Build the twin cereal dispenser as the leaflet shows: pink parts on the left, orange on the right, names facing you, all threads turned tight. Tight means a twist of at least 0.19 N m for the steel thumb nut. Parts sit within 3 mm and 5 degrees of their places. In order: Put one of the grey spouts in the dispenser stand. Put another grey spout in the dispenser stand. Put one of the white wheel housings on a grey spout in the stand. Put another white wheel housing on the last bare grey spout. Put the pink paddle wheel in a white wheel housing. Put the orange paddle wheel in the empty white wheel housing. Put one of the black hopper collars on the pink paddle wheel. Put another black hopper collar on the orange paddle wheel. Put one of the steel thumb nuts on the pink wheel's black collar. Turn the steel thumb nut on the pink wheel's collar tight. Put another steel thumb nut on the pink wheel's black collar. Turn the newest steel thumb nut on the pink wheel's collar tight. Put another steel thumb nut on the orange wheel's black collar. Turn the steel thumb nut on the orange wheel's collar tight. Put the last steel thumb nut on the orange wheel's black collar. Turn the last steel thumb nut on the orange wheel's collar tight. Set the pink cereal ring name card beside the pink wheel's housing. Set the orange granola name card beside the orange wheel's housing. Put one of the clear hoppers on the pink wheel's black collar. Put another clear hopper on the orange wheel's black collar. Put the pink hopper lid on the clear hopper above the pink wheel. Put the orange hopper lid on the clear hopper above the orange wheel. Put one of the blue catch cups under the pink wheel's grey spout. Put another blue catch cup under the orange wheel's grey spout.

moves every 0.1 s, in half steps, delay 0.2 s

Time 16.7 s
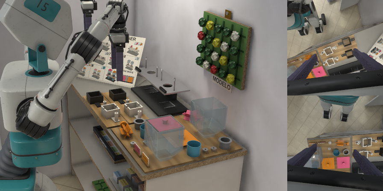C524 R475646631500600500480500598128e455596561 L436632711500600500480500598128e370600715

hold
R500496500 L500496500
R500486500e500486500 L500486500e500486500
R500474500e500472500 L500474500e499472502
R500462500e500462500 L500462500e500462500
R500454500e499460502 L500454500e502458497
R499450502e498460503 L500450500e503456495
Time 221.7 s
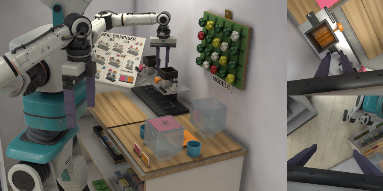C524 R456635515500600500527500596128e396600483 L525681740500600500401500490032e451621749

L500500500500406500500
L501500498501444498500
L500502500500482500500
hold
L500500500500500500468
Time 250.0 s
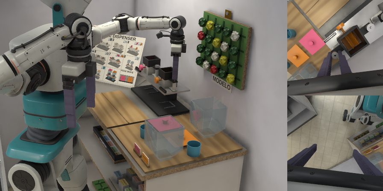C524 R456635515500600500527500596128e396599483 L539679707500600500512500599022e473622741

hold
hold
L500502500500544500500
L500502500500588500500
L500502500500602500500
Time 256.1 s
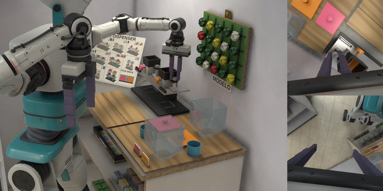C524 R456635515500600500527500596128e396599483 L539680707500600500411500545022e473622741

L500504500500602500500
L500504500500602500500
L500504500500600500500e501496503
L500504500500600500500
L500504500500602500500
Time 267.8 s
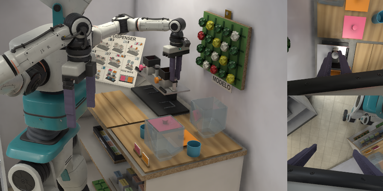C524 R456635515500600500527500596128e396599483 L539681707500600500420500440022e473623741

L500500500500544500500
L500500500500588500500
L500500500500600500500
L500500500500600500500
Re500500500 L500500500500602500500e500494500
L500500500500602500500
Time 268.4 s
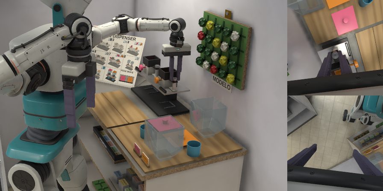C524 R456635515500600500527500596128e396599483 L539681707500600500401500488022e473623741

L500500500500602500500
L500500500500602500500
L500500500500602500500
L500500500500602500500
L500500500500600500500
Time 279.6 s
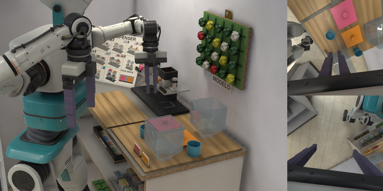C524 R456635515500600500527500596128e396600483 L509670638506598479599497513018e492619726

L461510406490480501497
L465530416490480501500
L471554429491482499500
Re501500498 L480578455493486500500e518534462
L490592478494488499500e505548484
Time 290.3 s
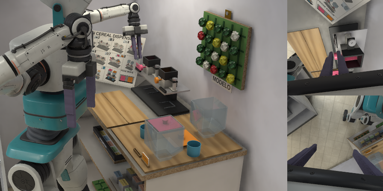C524 R456635515500600500527500596128e396600483 L494676771512595472591500540014e424620750

L477512402509498505500e448504485
L477512402509496505500e462498486
L480512402510496506500e471496490
L483512401509498508500
L494514401508498507500
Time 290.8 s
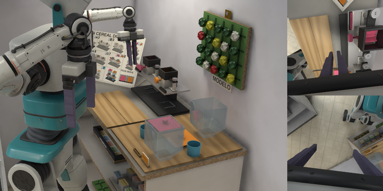C524 R456635515500600500527500596128e396600483 L487677745508598484590500544014e408619746

L506516401510498506500
L519514402510498506500
L529514405509498508500e595502525
L539514412510498506500
L547514414510496506500
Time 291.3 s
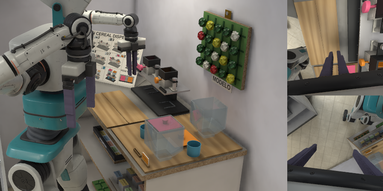C524 R456635515500600500527500596128e396600483 L488680717502600496589500546014e414615748

L546514416509496505500
L544518424509498505500
L532522442507498504500
L521522461505498503500
L509514482
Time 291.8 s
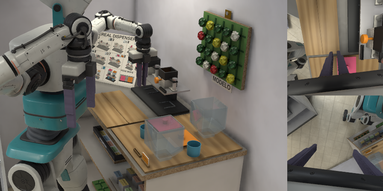C524 R456635515500600500527500596128e396600483 L500685695496600506588500548014e451620749

hold
L500500500
hold
B500500499
B500500489
B500500472
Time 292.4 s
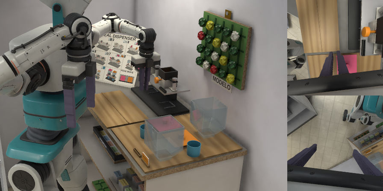C524 R456635515500600500527500596128e396600483 L502687691496600508587500548014e460622747

R498500499 L501500498 B500500456
B500500450
R498500499 B500500455
L500500500 B500500470
B500500488
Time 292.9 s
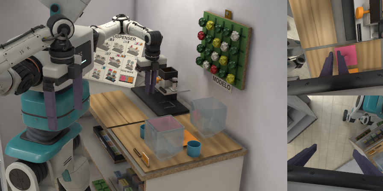C524 R443635510500600500538500592128e380600485 L510687679497600508593500538014e475622739

R503500502 L499500502
hold
hold
L500500500
hold
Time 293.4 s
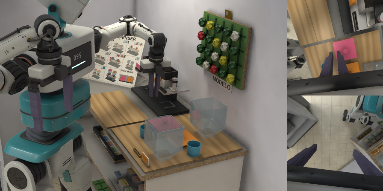C524 R437635508500600500543500590128e373600487 L513687674497600508595500533014e482622735

hold
L493484489502500501500
L484470472503498502500
L470480449508498502500
L456496429511498504500
L451506419511498504500
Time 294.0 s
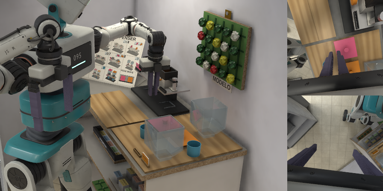C524 R437635508500600500543500590128e373600487 L511684671496599509594500533014e485623733

L449512418510498503500
L447514417509498505500e580512403
L447514417509496505500e572490392
L449514418509496505500e562470386
L449514418509498505500e551476381
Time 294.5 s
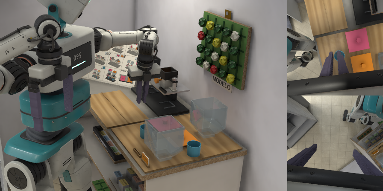C524 R437635508500600500543500590128e373600487 L498686649493598520594500535014e508628710

L452514417509498505500e538496376
L456516415510498506500e527492374
L475518410510496506500e514486380
L496520409509496505500
L524524414509498505500
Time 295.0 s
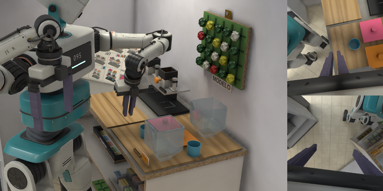C524 R437635508500600500543500590128e373600487 L484690626488595530593500537014e521624675

L545526422509498505500
L558524427509498505500e487490425
L565524432510498503500e482488426
L567524435508498502500e477508426
L562528444505498503500
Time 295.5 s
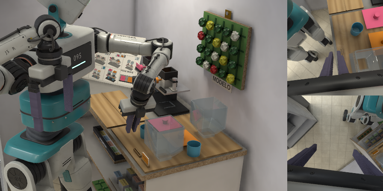C524 R437635508500600500543500590128e373600487 L491696603482590540592500540014e519624649

L546530458503500502500
L530528474503500499500
L516518489
L508506498
hold
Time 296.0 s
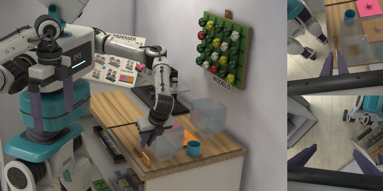C524 R437635508500600500543500590128e373600487 L504703589479586546591500542014e512629631

hold
L500522500
L498542499499500502500
L498550499
L500548500
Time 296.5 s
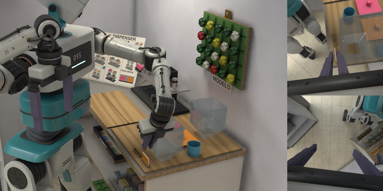C524 R437635508500600500543500590128e373600487 L505706589480587545591500541014e512630631

L500544500
L500536500
L500520500
hold
hold
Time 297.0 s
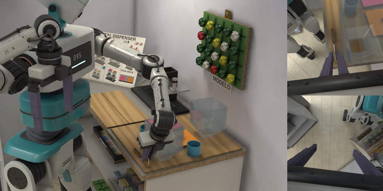C524 R437635508500600500543500590128e373600487 L505718589479587545591501541014e510637629

L500500500500500500486
hold
hold
hold
hold
hold
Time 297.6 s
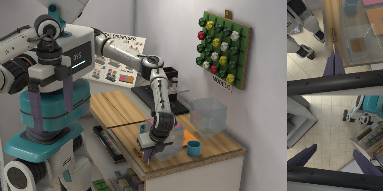C524 R437635508500600500543500590128e373600487 L505719589479587545591501541002e509638629

L500476500e506480501
L500448500
L500426500
L500410500e511450509
Re500498500 L499402502500502500500e509430505
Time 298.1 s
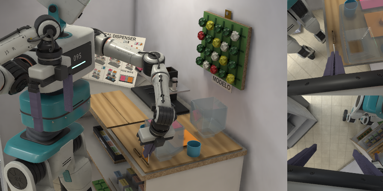C524 R437635508500600500543500590128e373600487 L505711589479587545591500541002e511634630

L494402506e505418510
L480410521502502501500e505418519
L466422538502502501500e505418531
L450450556502504501500e510440546
L441476570e515468556
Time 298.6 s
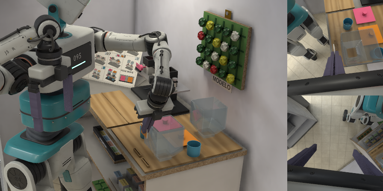C524 R437635508500600500543500590128e373600487 L502685592481587545592500540002e514614634

L458492582501504503500e517478569
L482498592501504503500
L514500593502504501500
L543502587502504501500
L561502581502504501500
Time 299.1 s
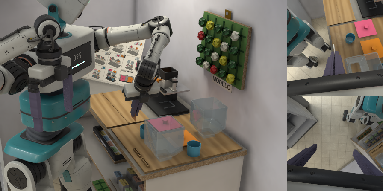C524 R437635508500600500543500590128e373600487 L493680614483587546593500536002e517603652

L566502577502504501500e500500577
L567500575503506499500e495498570
L568500576e493502570
L568500576501504498500e490504567
L567500575501504498500e488504563
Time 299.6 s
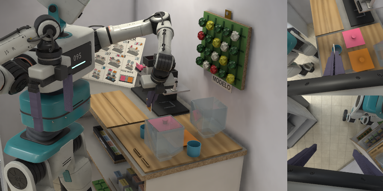C524 R437635508500600500543500590128e373600487 L510680636484587547595501532002e519604675

L564502572501506498500e486508557
L560506567e486508550
L548512552501504498500e491508530
L531516533
L517512515
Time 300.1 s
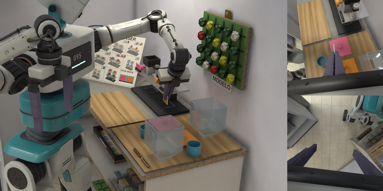C524 R437635508500600500543500590128e373600487 L527681656485587548596500529002e515606692

hold
hold
L498500499
hold
hold
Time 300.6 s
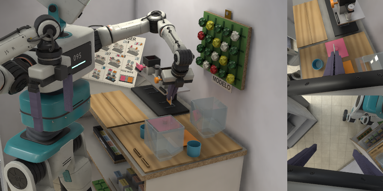C524 R437635508500600500543500590128e373600487 L531683659486587548596500528002e515607695

B500500505
B500500519
R502500501 L499500502 B500500536
B500500547
L501500503 B500500548
R500500500 B500500539
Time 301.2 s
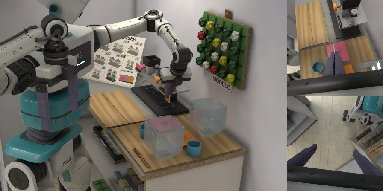C524 R444635510500600500538500593128e380600485 L528683665484587547594500533002e510607701

B500500522
hold
R497500498 L499500497
R498500499 L501500498
hold
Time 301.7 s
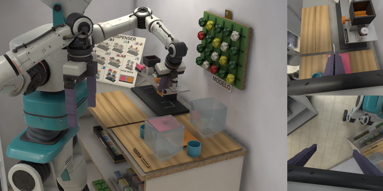C524 R456635515500600500527500596128e396599483 L521683680478587545590500544002e500607713

hold
hold
hold
L503492518
L505482538500502500500
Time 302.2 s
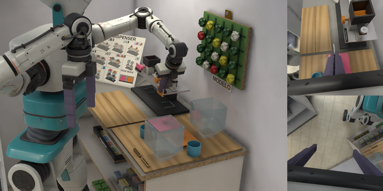C524 R456635515500600500527500596128e396600483 L522683679478587545590500544002e500607712

L509478559500504500500
L512480573500504500500
L512490577502504501500
L512502573502504501500
L510514553
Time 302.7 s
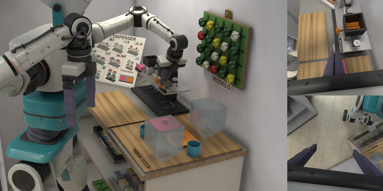C524 R456635515500600500527500596128e396600483 L524679694479587545591500542002e494607721

L506522529501502498500e491506511
L503516511e495496504
Le500500500
hold
hold
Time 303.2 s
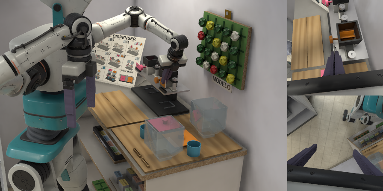C524 R456635515500600500527500596128e396600483 L526682704480587546592500540002e489609727

L499510502
L500518504499500502500
L501512503
L500504500
hold
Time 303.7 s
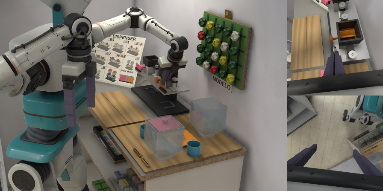C524 R456635515500600500527500596128e396600483 L526685704479586546592501540002e489610727

hold
L503506499
L503514499501500498500
L501518498
L500518500
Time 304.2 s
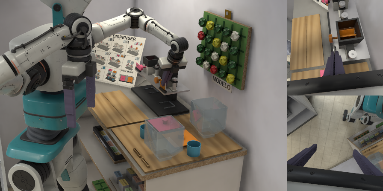C524 R456635515500600500527500596128e396600483 L526686704480587546592500540002e490610727

L500512500
hold
hold
L500500500500500500515
hold
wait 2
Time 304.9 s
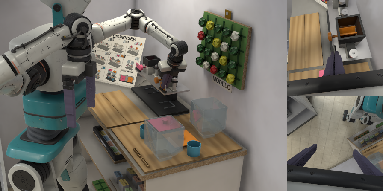C524 R456635515500600500527500596128e396600483 L526689704480586546592500540002e490611726

hold
hold
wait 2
L500480500
L501462498500500500504
L500454488498500499500
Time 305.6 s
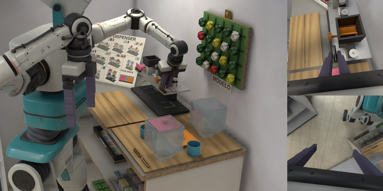C524 R456635515500600500527500596128e396600483 L526688704480586546592500540017e490611726

L499456474496500500520e498476496
L499468443490500497500
L497482412485500493517
L495488399482498491500
L498490396479498492518
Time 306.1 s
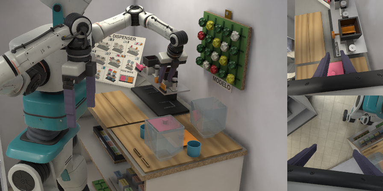C524 R456635515500600500527500596128e396600483 L526678694483590541592500540047e490607725

L498494396479500492500e521486469
L496496395479500492519e521482466
L497496393479500492500e523488462
L499498394479500492518
L498502396479498492500
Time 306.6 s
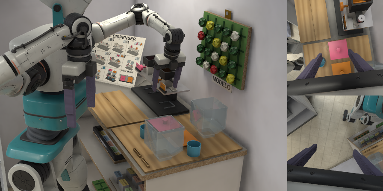C524 R456635515500600500527500596128e396600483 L525675665490597524592500540091e496603717

L498502396480498490512
L498504396480500490500
L499504394479500492506e520496456
L499506394479500492500e519496453
L498506396479500492500e518500455
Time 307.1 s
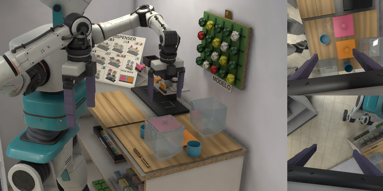C524 R456635515500600500527500596128e396600483 L524676636498600506591499541128e503603705

L498508398480500490500
L499508406482500491500
L499508425485500493500
L500504446487500494500
L500502472
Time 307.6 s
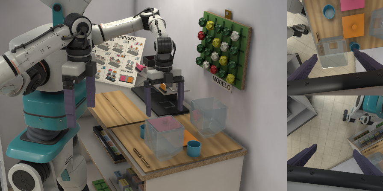C524 R456635515500600500527500596128e396600483 L523678608505599488591500541128e508603691

hold
L501500498
L500500500
L500502500
L500516500
L499532502e502508501
L499538502
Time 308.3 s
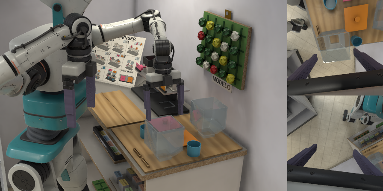C524 R456635515500600500527500596128e396600483 L523678602507598484591500541128e509604687

L500538500500498500500
L500540500
L502538501
L500536500
L500530500
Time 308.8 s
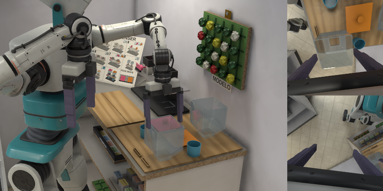C524 R456635515500600500527500596128e396600483 L523688603507598484591500542128e510608687

L500518500
hold
hold
L500500500500500500460
L500500500500500500460
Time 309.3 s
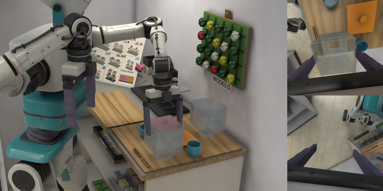C524 R456635515500600500527500596128e396600483 L523695603507598484591500542128e511612686

L500500500500500500460
hold
L500500500500500500490
L500500500500500500490
L500500500500500500490
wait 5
L499482513500496500500
L496464533500492500500
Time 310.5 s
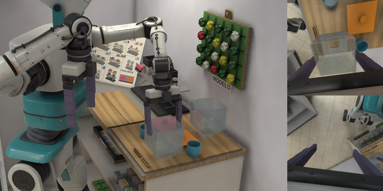C524 R456635515500600500527500596128e396600483 L523695603507598484591500542120e511612686

L497454559498486499500e479468558
L495454581500480500500
L496454591500476500500
L495454593500474500500
L494456595502474501500
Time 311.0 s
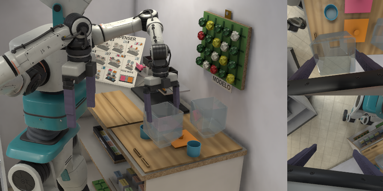C524 R456635515500600500527500596128e396600483 L522685618510598485585500553120e506606699

L494456595502476501500
L493456594502476501500
L487456595500474500500e435502573
L483458595500474500500e430506570
L478460594502474501500
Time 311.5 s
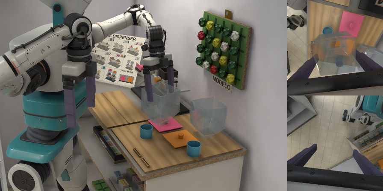C524 R456635515500600500527500596128e396600483 L520673644513598488569500572120e492606722

L474462594502474501500
L470464592502474501500
L466464591502474501500
L463464592500476500500
L465464593500474500500
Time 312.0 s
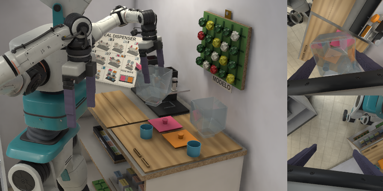C524 R456635515500600500527500596128e396600483 L513663670515598491549500587120e472612740

L465464593502474501500
L473464596502474501500
L481468594502474501500
L490474578502478501500
L497478559502484501500e470496507
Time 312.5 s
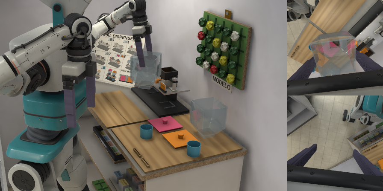C524 R456635515500600500527500596128e396600483 L504653696517598495527501596120e453625749

L501480552502486501500e467482508
L503482553500486500500e469480505
L509476571501482498500e466480505
Re500500500 L515472591501476498500e467476504
Re502502501 L518472597500474500500e474474501
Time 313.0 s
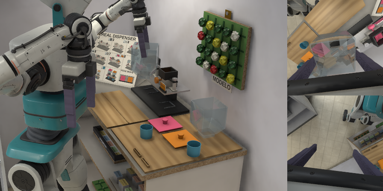C524 R456635515500600500527500596128e396600483 L504648713517598498511501599120e443625750

L520470598500474500500e487474499
L520470598501474498500e494474499
L520470598503474499500e497470498
L519472600503472499500e502464497
L517476599501472498500e505466496
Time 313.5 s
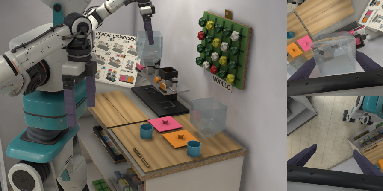C524 R456635515500600500527500596128e396599483 L509640740517599501487501599120e438618751

L514484597501474498500e503462495
L510496592503476499500e497460493
L504512568503482499500e485464493
L500522539501490498500e481476496
L499516518e485492498
